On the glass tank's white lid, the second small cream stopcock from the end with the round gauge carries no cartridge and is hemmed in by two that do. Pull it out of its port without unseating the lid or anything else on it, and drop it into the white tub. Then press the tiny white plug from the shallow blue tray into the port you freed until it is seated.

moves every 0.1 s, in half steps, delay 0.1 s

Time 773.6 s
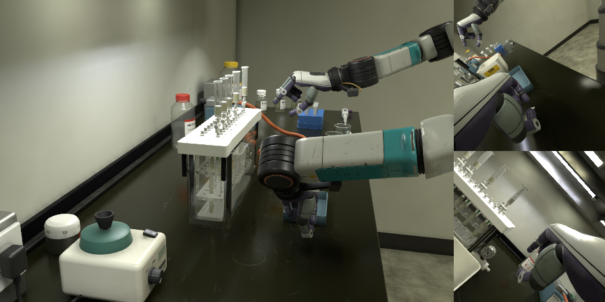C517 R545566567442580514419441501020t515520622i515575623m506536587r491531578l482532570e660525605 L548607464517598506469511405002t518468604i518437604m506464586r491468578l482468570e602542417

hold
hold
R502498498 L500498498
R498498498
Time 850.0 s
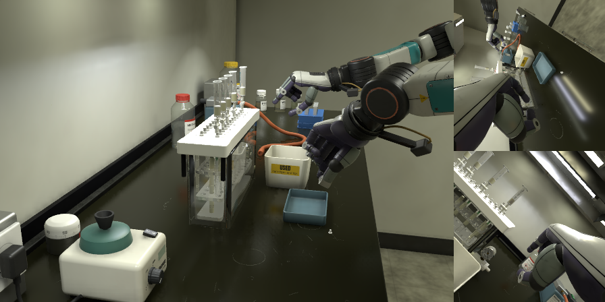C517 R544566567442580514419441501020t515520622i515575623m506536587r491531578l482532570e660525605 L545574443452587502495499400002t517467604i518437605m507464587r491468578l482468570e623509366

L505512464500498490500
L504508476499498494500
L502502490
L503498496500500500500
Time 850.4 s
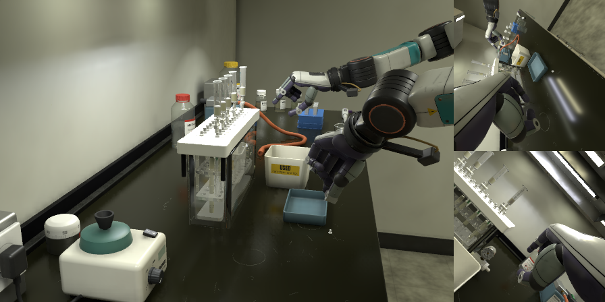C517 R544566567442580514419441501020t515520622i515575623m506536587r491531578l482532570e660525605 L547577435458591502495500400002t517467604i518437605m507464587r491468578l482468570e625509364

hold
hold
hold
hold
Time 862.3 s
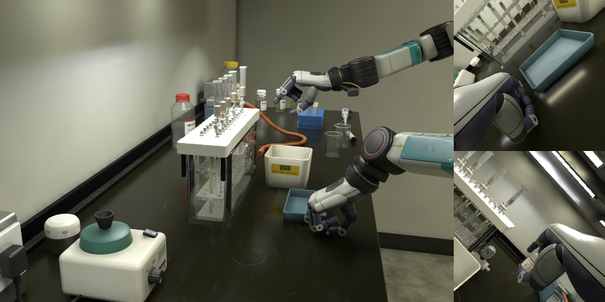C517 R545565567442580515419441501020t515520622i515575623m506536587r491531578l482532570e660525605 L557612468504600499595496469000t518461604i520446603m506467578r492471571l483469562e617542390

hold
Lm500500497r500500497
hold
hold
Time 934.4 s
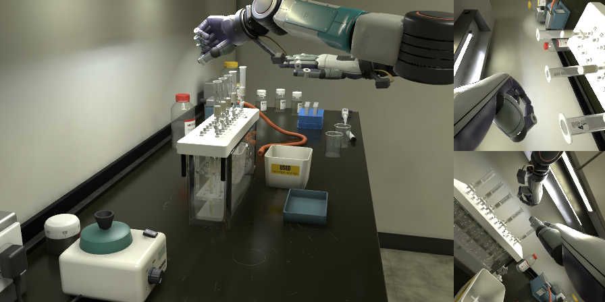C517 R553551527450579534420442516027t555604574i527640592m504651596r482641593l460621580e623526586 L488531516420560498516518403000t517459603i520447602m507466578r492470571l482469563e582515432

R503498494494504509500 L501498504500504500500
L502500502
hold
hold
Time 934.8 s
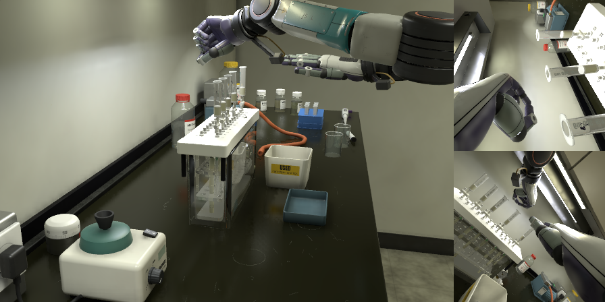C517 R553550526446577533424438520027t555604574i527640592m504651596r482641593l460621580e623528585 L488531516420560500514518403000t517459603i520447602m507466578r492470571l482469563e582515433

hold
hold
hold
hold
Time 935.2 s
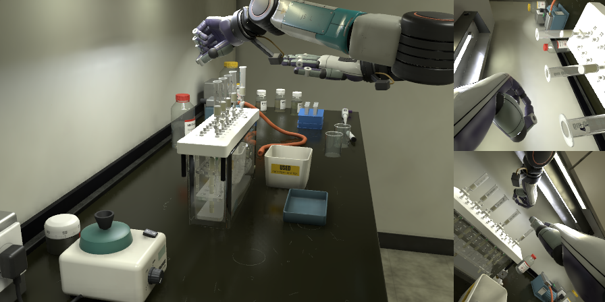C517 R553550526446578533424439520027t555604574i527640592m504651596r482641593l460621580e623528585 L488531517420560500514518403000t517459603i520447602m507466578r492470571l482469563e582515433

R504498501 L506498501
R500500500 L502500500
R498500500 L498500498
hold
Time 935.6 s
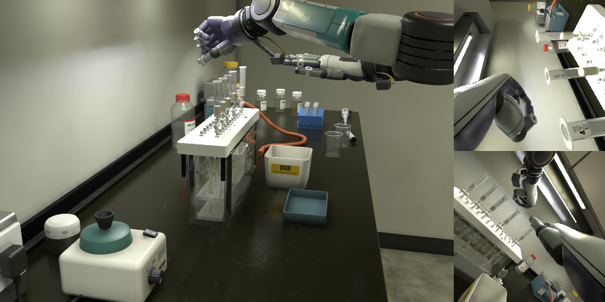C517 R553550527446578533423439519027t555604574i527640592m504651596r482641593l460621580e623528585 L488531517420560499514518403000t517459603i520447602m507466578r492470571l482469563e582515433

hold
Rt501499501i499496504m500499501
Rt502491507i494478520m499482516r500493507l500499501
Rt497479512i490448529m499436527r502459525l501483514 L504498503
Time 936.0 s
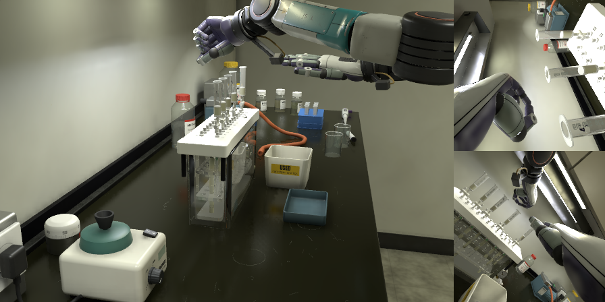C517 R553550526446578533423439519025t556603575i526638595m504650597r482641593l460621580e623528585 L488531516420560499514518403000t517459603i520447602m507466578r492470571l482469563e582515433

Rt487466511i493424522m500405507r506414514l509445521
Rt474458502i497435508m502412478r508406483l516423501
Rt473463494i500463498r506434463l517433479
Rt481475494i500488498l517467474
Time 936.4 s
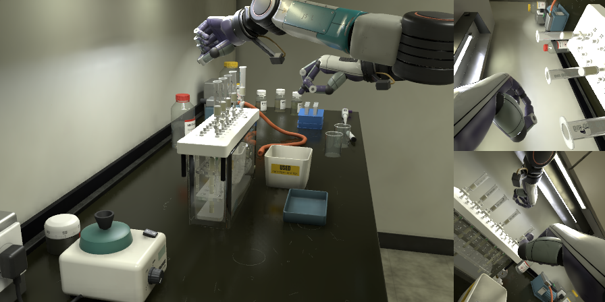C517 R553550527446578533423439519000t537564586i517560622m505548604r489546602l466551596e623528585 L488531517420560500514518403000t517459603i520447602m507466578r492470571l482469563e582515433

Rt490490496m501494492r501494490
Rt496497498i501495499m501496493r501498494l502497493
R490500500500498500500t498498499m501497494r500499497
R471502501500494500500t499498499i500497499m500499496r500499496l501499496
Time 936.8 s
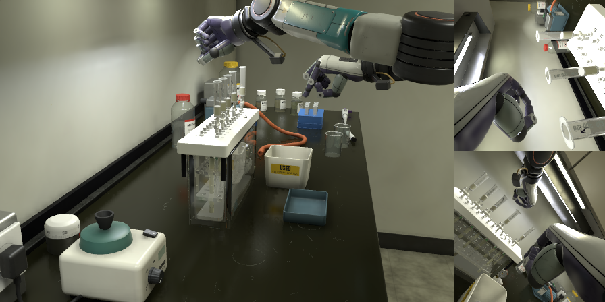C517 R553550526446578533423439519000t523547581i517553620m506537589r491532580l480533574e623528585 L488531517420560500514518403000t517459603i520447602m507466578r492470571l482469563e582515433

R451506501500490500500t499499499i500498499l500500498
R437508500500488500500t499499499r500500499e500496502
R431506499500486500500l500500499e496494497
R429506501500484502500e497498495
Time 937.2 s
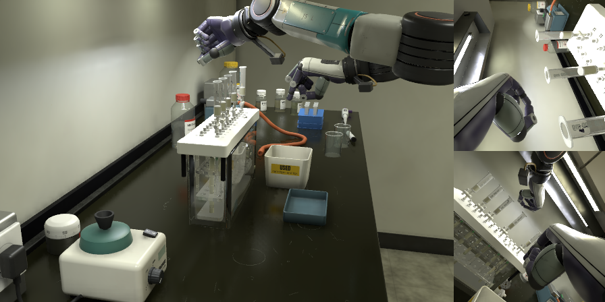C517 R541552526444578529422439513000t522545580i518550619m506537587r491531578l480532572e623528585 L488531516420560499514518403000t517459603i520447602m507466578r492470571l482469563e582515433

R430508503498484502500t499500500e497500495 L500500502
R436510504500486500500e495502493
R445510502500490500500e492504488
R453512499500494502500e490506486
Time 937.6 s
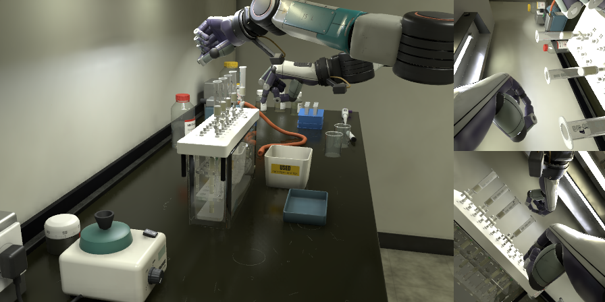C517 R526554527442578523421439505000t522545580i518550619m506537587r491531578l480532571e621527584 L488531517420560500514518403000t517459603i520447602m507466578r492470571l482469563e582515433

R464516499500496502500e490508486
R471518501 L500498500
R478514498
R482510497
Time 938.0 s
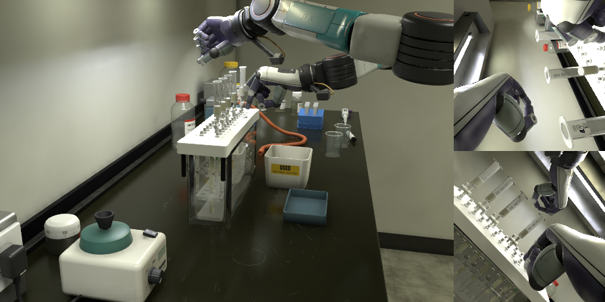C517 R518558527441578521421439504000t522545580i518550619m506537587r491531578l480532571e619529581 L488531517420560500514518403000t517459603i520447602m507466578r492470571l482469563e582515433

R490506498
hold
R500500500
hold
hold
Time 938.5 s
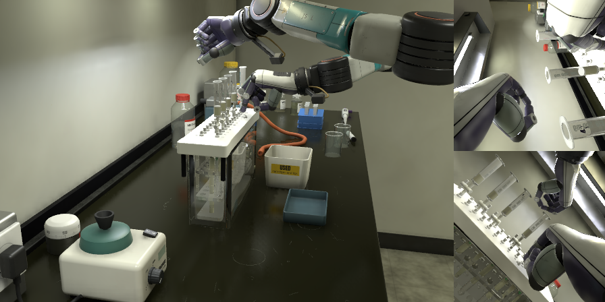C517 R516559527440577521421438504000t522545580i518550619m506537587r491531578l480532571e618530579 L488531517420560500514518403000t517459603i520447602m507466578r492470571l482469563e582515433

hold
R500504500
R500510500
R500512500
R500508500
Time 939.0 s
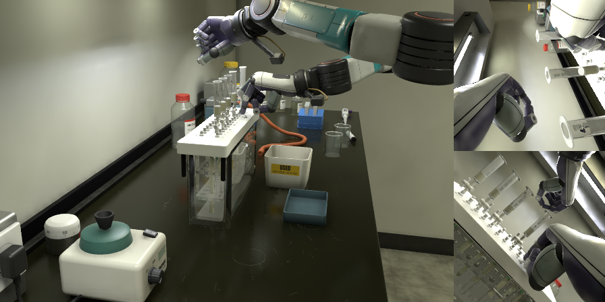C517 R516561527440577521421439503000t522545580i518550619m506537587r491531578l480532571e618531579 L488531517420560499514518403000t517459603i520447602m507466578r492470571l482469563e582515433

R502504500
R502500498
R498502498 L500500498
R497500493 L498500498
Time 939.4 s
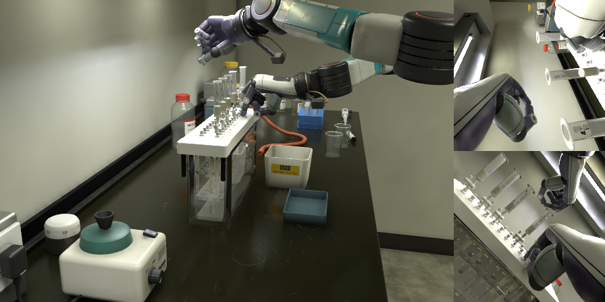C517 R516562527440577521421438503000t522545580i518550619m506537587r491531578l480532571e619532578 L488531517420560500514518403000t517459603i520447602m507466578r492470571l482469563e582515433

R499498494
R499498494
R501498496
R501498496
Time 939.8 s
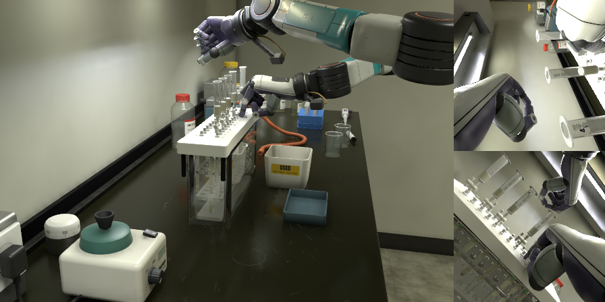C517 R515562525440577521421438503000t522545580i518550619m506537587r491531578l480532571e618532577 L488531517420560500514518403000t517459603i520447602m507466578r492470571l482469563e582515433

R503498496
R503500494
R503500494
R503498496
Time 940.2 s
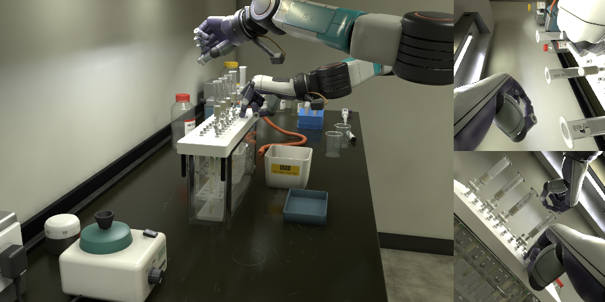C517 R515562524440577521421438503000t522545580i518550619m506537587r491531578l480532571e617532577 L488531517420560500514518403000t517459603i520447602m507466578r492470571l482469563e582515433

R503498496
hold
hold
hold
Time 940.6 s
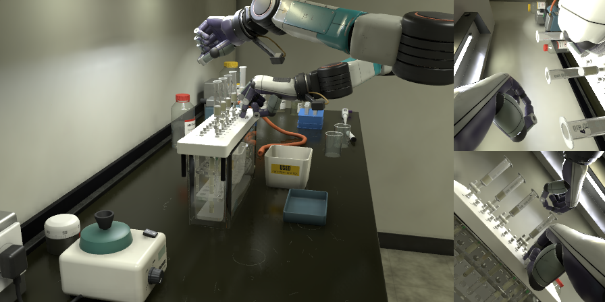C517 R516562524440577521421438503000t522545580i518550619m506537587r491531578l480532571e617533577 L488531517420560500514518403000t517459603i520447602m507466578r492470571l482469563e582515433

hold
hold
R502498498 L502498498
hold
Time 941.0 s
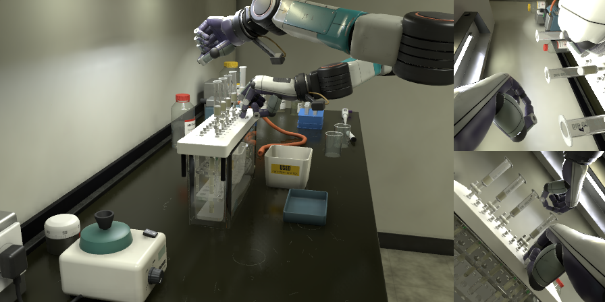C517 R516562523440577521421438503000t522545580i518550619m506537587r491531578l480532571e617533576 L488531516420560499514518403000t517459603i520447602m507466578r492470571l482469563e582515433

hold
hold
L502498502
hold
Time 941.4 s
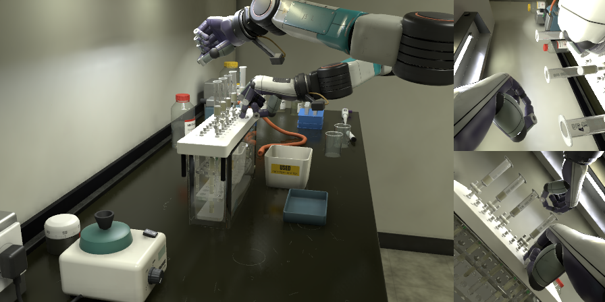C517 R516562524440577521421438503000t522545580i518550619m506537587r491531578l480532571e617533576 L488531516420560499514518403000t517459603i520447602m507466578r492470571l482469563e582515433

R500496498500504500500
R502492490500508500500e490492486 L500498498
R505492485500510500500
R509496485500512500500
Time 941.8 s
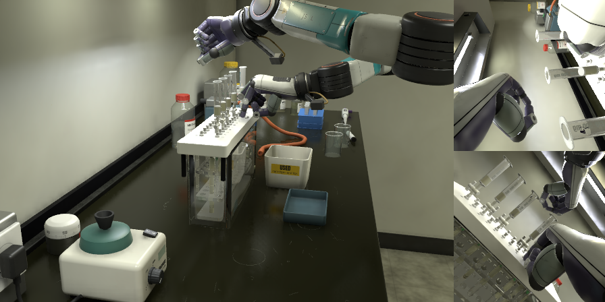C517 R516561523441577523421438507000t522545580i518550619m506537587r491531578l480532571e616532575 L488531517420560500514518403000t517459603i520447602m507466578r492470571l482469563e582515433

R512500490500514500500
R513502496500514500500
R510502500500512500500
R508502503500510500500
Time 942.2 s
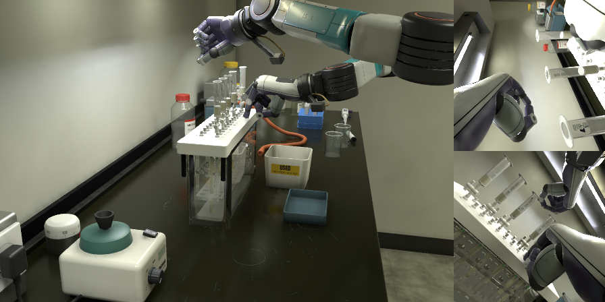C517 R518562521444578530423439515000t522545580i518550619m506537587r491531578l480532571e614533570 L488531517420560500514518403000t517459603i520447602m507466578r492470571l482469563e582515433

R503502507500506500500
R501502506500504500500
R503500507500504500500
R503498505500504500500i499503501
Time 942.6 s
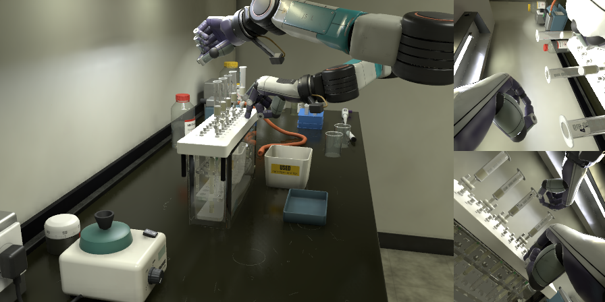C517 R519562523445578532423439518000t522545580i518550619m506537587r491531578l480532571e614534570 L488531517420560500514518403000t517459603i520447602m507466578r492470571l482469563e582515433

R503498507i500499500
R503498507500502500500i500499500
R503500507 L502498500
R501500504 L498500498
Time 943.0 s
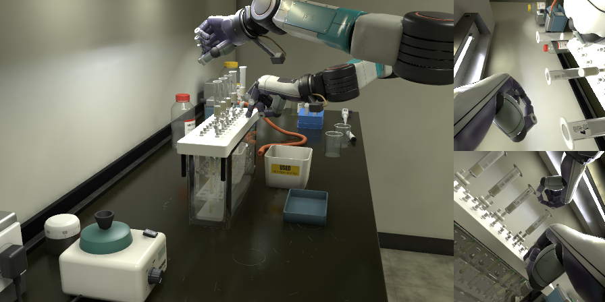C517 R519562524446578533424439520000t522545580i518550619m506537587r491531578l480532571e614534570 L488531517420560500514518403000t517459603i520447602m507466578r492470571l482469563e582515433

R501500504
hold
R504496501
R504494499
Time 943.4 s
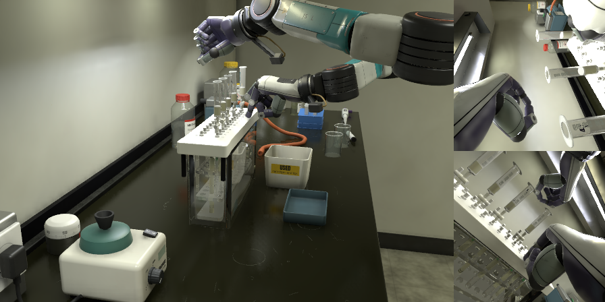C517 R519562525446578533424439520000t522545580i518550619m506537587r491531578l480532571e614534571 L488531516420560499514518403000t517459603i520447602m507466578r492470571l482469563e582515433

R510490500 L502500502
R516488501e502488509
R519490508 L502498500
R520494514
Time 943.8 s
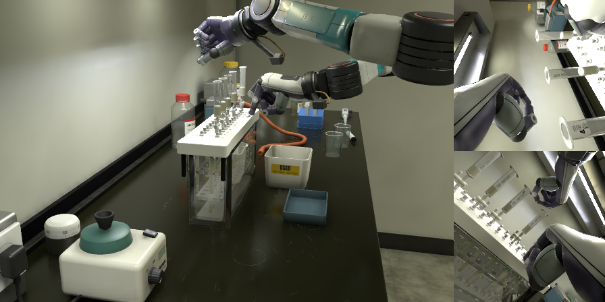C517 R522560525446578533424439520000t522545580i518550619m506537587r491531578l480532571e615532572 L488531517420560500514518403000t517459603i520447602m507466578r492470571l482469563e582515433

R512496510
hold
hold
hold
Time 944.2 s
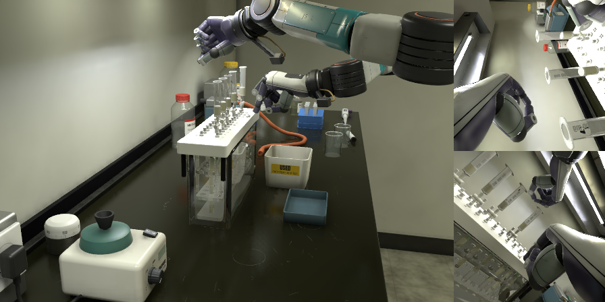C517 R524560527446578533424439520000t522545580i518550619m506537587r491531578l480532571e616532575 L488531517420560500514518403000t517459603i520447602m507466578r492470571l482469563e582515433

R502500500
hold
R502500502
hold
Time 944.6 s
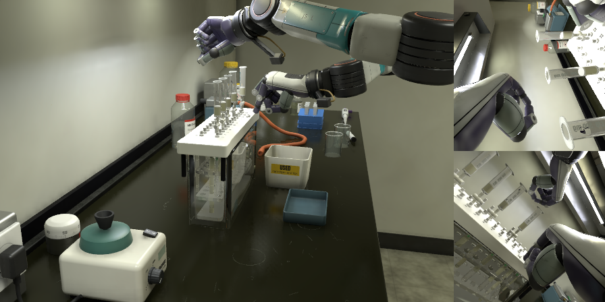C517 R524560527446578533424439520000t522545580i518550619m506537587r491531578l480532571e616532575 L488531517420560500514518403000t517459603i520447602m507466578r492470571l482469563e582515433

hold
R502498498
L500500500
R498504502500498500500 L500500502
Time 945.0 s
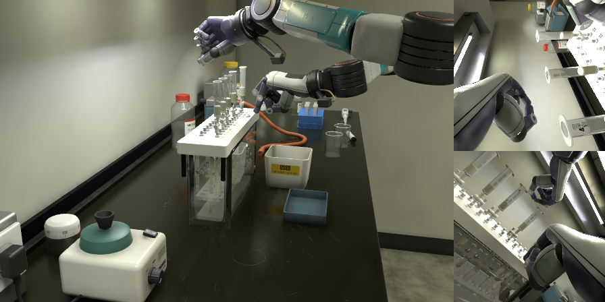C517 R524560527446578533424439520000t522545580i518550619m506537587r491531578l480532571e616532575 L488531516420560499514518403000t517459603i520447602m507466578r492470571l482469563e582515433

R498508500500494500500
R496510497500492500500
R496508499500494500500
R496504499500496500500
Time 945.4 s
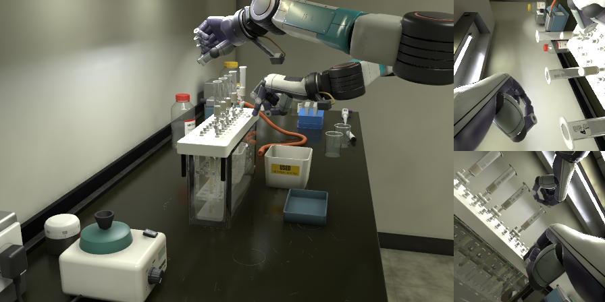C517 R523562527445578530423439517000t522545580i518550619m506537587r491531578l480532571e617533576 L488531517420560500514518403000t517459603i520447602m507466578r492470571l482469563e582515433

R496502499500496500500
R496500501500494500500
R497498504500494500500
R497498504500496500500
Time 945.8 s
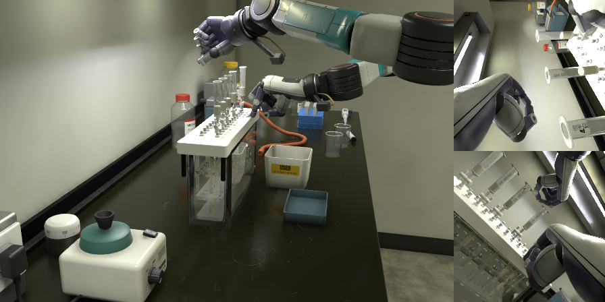C517 R522562527444578528422439513000t522545580i518550619m506537587r491531578l480532571e618533577 L488531517420560500514518403000t517459603i520447602m507466578r492470571l482469563e582515433

R495498503500496500500
R495498503500496500500
R495498503500496500500
R500500502500494500500
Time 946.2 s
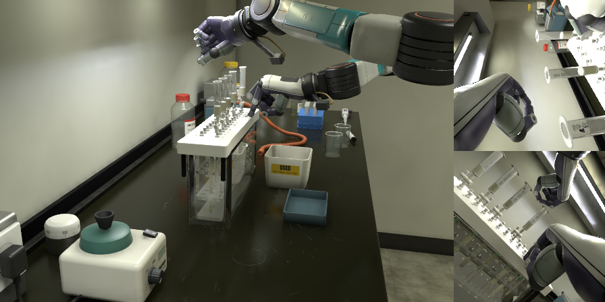C517 R521562527443578527422439511000t522545580i518550619m506537587r491531578l480532571e618533578 L488531517420560500514518403000t517459603i520447602m507466578r492470571l482469563e582515433

R504498501500492500500
R508496503500488500500
R511494508500484500500
R512492514500484500500e522484535
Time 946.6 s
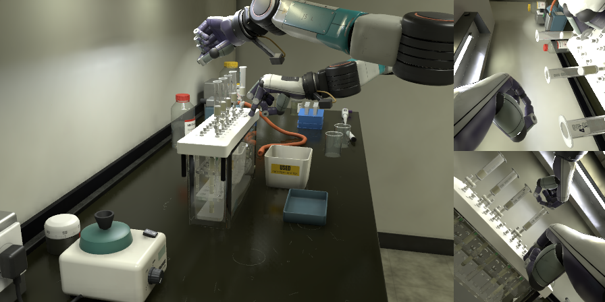C517 R521562528441578523421439505000t522545580i518550619m506537587r491531578l480532571e620532581 L488531517420560500514518403000t517459603i520447602m507466578r492470571l482469563e582515433

R509492518500482502500
R505494515500486502500
R504498509500494500500
R504498501
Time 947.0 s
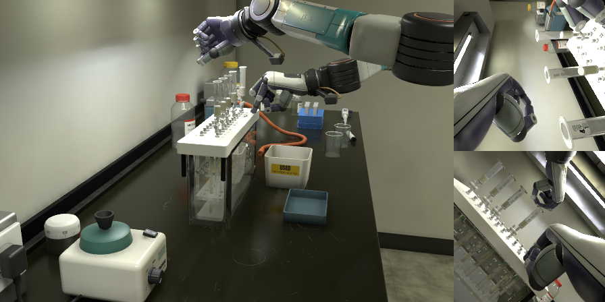C517 R523561531439577516421438497000t522545580i518550619m506537587r491531578l480532571e625530588 L488531517420560500514518403000t517459603i520447602m507466578r492470571l482469563e582515433

hold
L498500500
L498500498
L500498498
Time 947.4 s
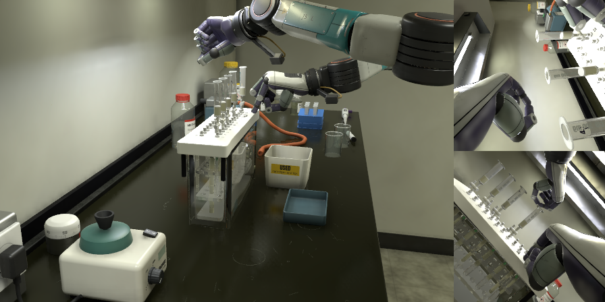C517 R523561531439577516421438497000t522545580i518550619m506537587r491531578l480532571e625530588 L488531517420560499514518403000t517459603i520447602m507466578r492470571l482469563e582515433

hold
hold
R499500492500490500500 L504498503
R497498483500480500500
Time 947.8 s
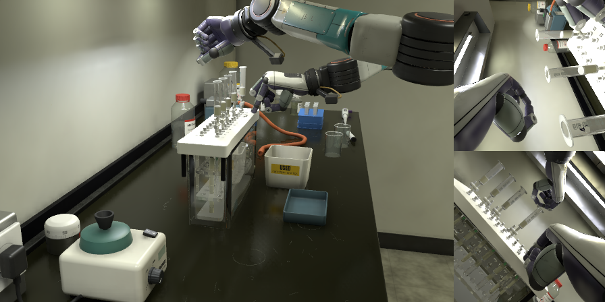C517 R523561531439577515421438496000t522545580i518550619m506537587r491531578l480532571e625530588 L488531516420560499514518403000t517459603i520447602m507466578r492470571l482469563e582515433

R493500482500476500500 L502498500
R491502484500474500500
R490506490500478500500
R491504496498484500500
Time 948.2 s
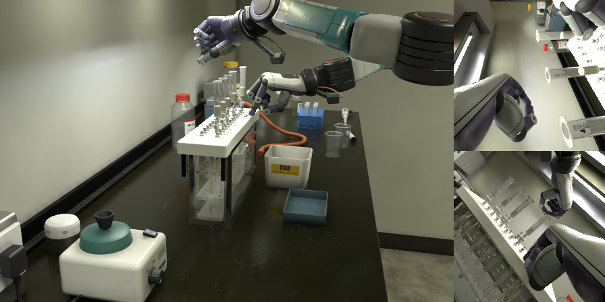C517 R521561527437578504423439481000t522545580i518550619m506537587r491531578l480532571e626530589 L488531517420560500514518403000t517459603i520447602m507466578r492470571l482469563e582515433

R494502499498490500500
R498500502500494500500
R497500504
R499500506
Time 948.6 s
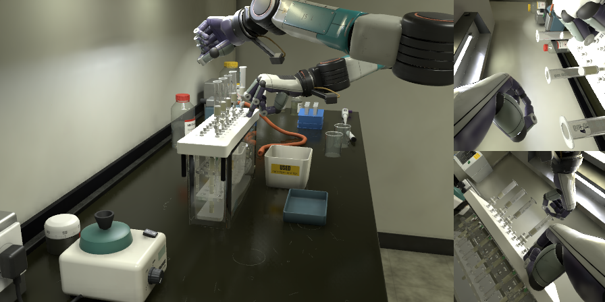C517 R519562526437578499425439476000t522545580i518550619m506537587r491531578l480532571e627529590 L488531517420560500514518403000t517459603i520447602m507466578r492470571l482469563e582515433

R499500506
R501498506
R501498506
R501498506
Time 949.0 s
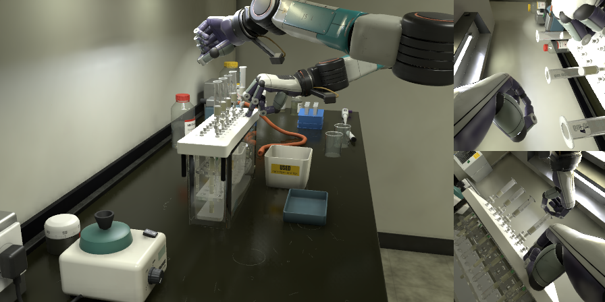C517 R519562528437578499425439476000t522545580i518550619m506537587r491531578l480532571e627529590 L488531517420560500514518403000t517459603i520447602m507466578r492470571l482469563e582515433

R501500506
R503500507
R503498507
R501498504
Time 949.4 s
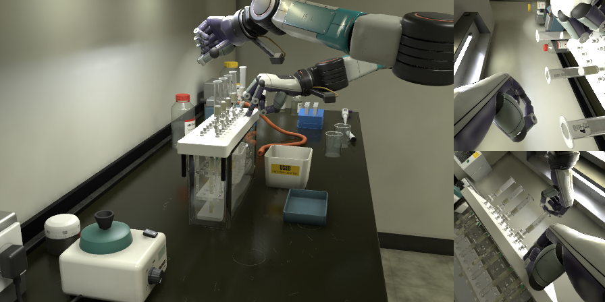C517 R519562529437578499425439476000t522545580i518550619m506537587r491531578l480532571e628529591 L488531517420560500514518403000t517459603i520447602m507466578r492470571l482469563e582515433

R502498500500502500500e500494500
R507496497500506500500e496494497
R513492496500514502500e495500495
R518492501500522500500
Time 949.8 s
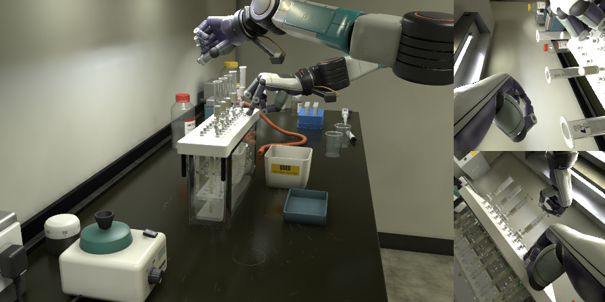C517 R520562530437578502424439479000t522545580i518550619m506537587r491531578l480532571e628529591 L488531517420560500514518403000t517459603i520447602m507466578r492470571l482469563e582515433

R515492509500528500500
R510496514500532500500
R501500516500530500500
R495500513502526500500
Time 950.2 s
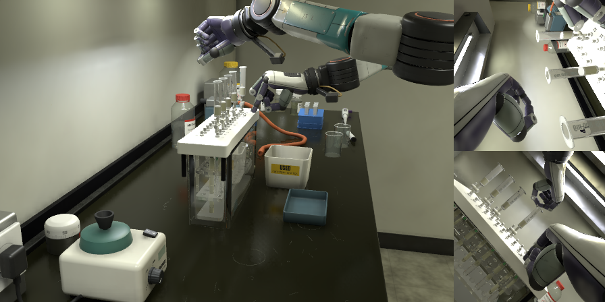C517 R523561532439578515421438496000t522545580i518550619m506537587r491531578l480532571e626530589 L488531517420560500514518403000t517459603i520447602m507466578r492470571l482469563e582515433

R496498509502516500500
hold
hold
hold
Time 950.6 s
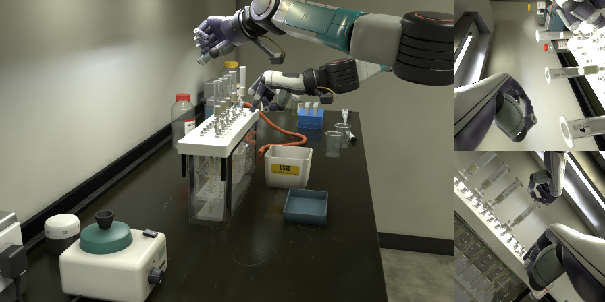C517 R522561534440577521421438503000t522545580i518550619m506537587r491531578l480532571e624531587 L488531517420560500514518403000t517459603i520447602m507466578r492470571l482469563e582515433

hold
hold
R502496498
hold
